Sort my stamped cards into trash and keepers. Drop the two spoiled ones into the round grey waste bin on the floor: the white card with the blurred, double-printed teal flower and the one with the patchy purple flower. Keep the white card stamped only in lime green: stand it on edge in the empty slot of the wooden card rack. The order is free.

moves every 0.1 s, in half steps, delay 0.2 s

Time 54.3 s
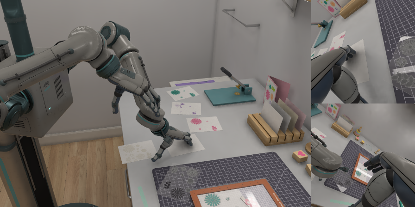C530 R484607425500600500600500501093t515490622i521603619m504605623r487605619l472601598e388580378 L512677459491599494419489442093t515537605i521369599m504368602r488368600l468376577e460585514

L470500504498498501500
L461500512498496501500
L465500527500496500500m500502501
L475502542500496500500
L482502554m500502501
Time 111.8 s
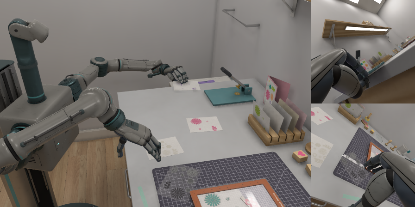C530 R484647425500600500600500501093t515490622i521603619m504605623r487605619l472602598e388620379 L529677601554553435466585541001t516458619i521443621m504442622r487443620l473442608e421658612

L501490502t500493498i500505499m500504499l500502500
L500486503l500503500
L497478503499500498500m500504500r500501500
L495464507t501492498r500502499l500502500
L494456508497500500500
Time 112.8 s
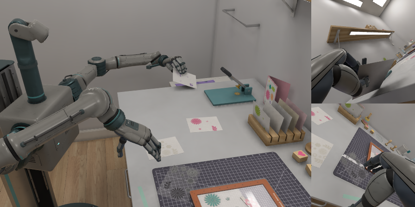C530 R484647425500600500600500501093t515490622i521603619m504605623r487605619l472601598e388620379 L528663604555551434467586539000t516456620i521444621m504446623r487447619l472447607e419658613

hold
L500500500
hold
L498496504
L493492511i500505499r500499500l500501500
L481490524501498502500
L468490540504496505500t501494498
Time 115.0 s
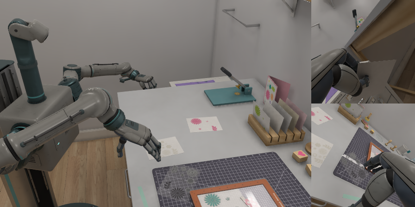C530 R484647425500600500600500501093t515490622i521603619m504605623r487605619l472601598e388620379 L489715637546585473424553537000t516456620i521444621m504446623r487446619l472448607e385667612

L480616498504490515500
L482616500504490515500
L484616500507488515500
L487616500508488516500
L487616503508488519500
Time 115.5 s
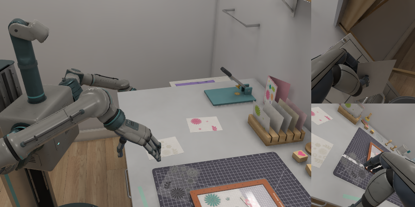C530 R484647425500600500600500501093t515490622i521603619m504605623r487605619l472602598e388620379 L483748637535591480413540530000t516456620i521444621m504446623r487445619l472448607e386674611

L487616506510486521500
L488614507511486519500
L488606510512486521500
L490594513512488521500
L493572511508490516500
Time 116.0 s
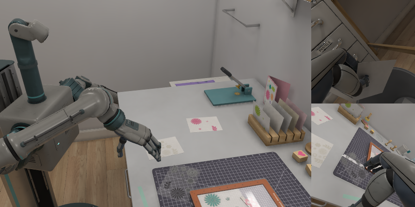C530 R484647425500600500600500501093t515490622i521603619m504605623r487605619l472601598e388620379 L480780638520598491405522521000t516456620i521444621m504446623r487445619l472448607e395684609

L496548508507492512500
L497528505
hold
L500502500501500502500
L500500500
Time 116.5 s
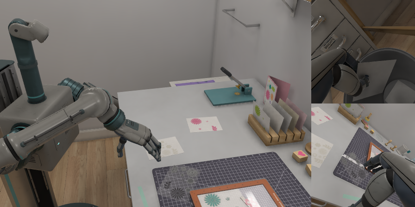C530 R484647425500600499600500501093t515490622i521603619m504605623r487605619l472601598e388620379 L478796640509600498402509515000t516456620i521444621m504446623r487445619l472448607e404692605

hold
Lt501496498i500502499m500502499
L500502500t500499500i500499500m500499500
L500504500t500502500i500498500m500498500r500498500l500498500
L500504500t500504500i500496501m500496500r500495500l500496501
L500496500t500512501i500490502m500490500r500489500l500488501
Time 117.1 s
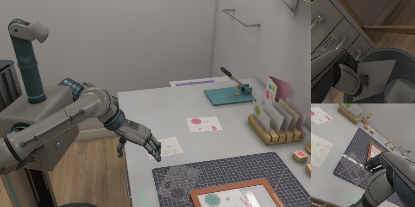C530 R484647425500600500600500501093t515490622i521603619m504605623r487605619l472601598e388620379 L478796640508600499402509515000t516456620i521444622m504445623r487445619l472448607e404692605

L500484500t499525501i500479501m500481500r500483501l499476500
L500466500t499534502i500471500m500476500r500469501l498469498
L500448497m500476500r500475501l500475496e472452523
L496434493m500484500r500484500
L491426486l501493498
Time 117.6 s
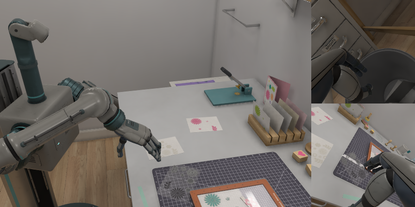C530 R484647425500600500600500501093t515490622i521603619m504605623r487605619l472601598e388620379 L478793640509600499402509515039t516479622i521423624m504427623r487426620l471426608e402689607

L489422478497500500500
L485420473
L483420473
L481422477
L485434482
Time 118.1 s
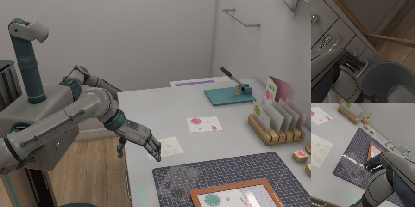C530 R484647425500600500600500501093t515490622i521603619m504605623r487605619l472601598e388620379 L475769636509600499402509515069t515494622i521410623m504411623r487410620l472410604e390665613

L490452488
L495472494
hold
hold
L498500501
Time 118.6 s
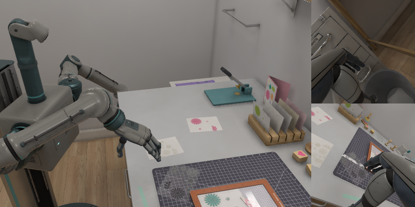C530 R484647425500600500600500501093t515490622i521603619m504605623r487605619l472601598e388620379 L472756632509600499402509515069t515494622i521410623m504411623r487410620l472410604e385655613

hold
hold
hold
hold
hold
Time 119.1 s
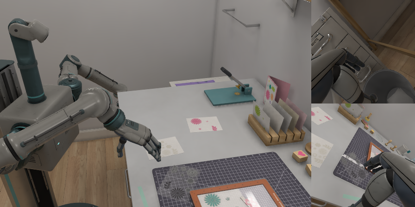C530 R484647425500600500600500501093t515490622i521603619m504605623r487605619l472601598e388620379 L472756632509600499402509515069t515494622i521410623m504411623r487410620l472410604e384655613

hold
hold
hold
hold
hold
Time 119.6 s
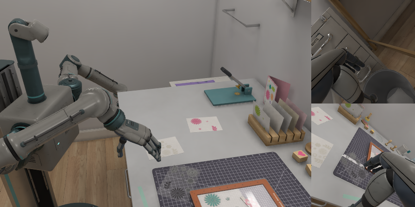C530 R484647425500600500600500501093t515490622i521603619m504605623r487605619l472601598e388620379 L472756632509600499402509515069t515494622i521410623m504411623r487410620l472410604e384655613

done
